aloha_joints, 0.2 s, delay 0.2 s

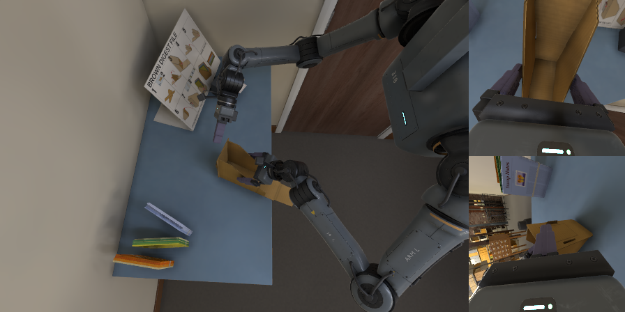R joints 39 11 -26 71 -71 -19 -86, 591 31 1017, 19 80 -57, 23 -60 -77, 0. L joints 25 46 -63 118 -8 -54 -116, 477 107 944, 68 -26 -68, -36 -93 0, 94. Torso joints 519. Base. Camera 529 421 1828, 0 -38 -93, -100 -5 2
[0.431, 0.812, -1.104, 2.067, -0.137, -0.943, -2.019, 1.00, 0.689, 0.188, -0.445, 1.239, -1.235, -0.324, -1.497, 0.00, 0.519, 0.000, 0.000, 0.000]

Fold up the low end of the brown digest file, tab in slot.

[0.317, 0.964, -1.255, 2.223, 0.276, -0.902, -2.280, 1.00, 0.740, 0.223, -0.523, 1.351, -1.264, -0.374, -1.612, 0.16, 0.519, 0.000, 0.000, 0.000]
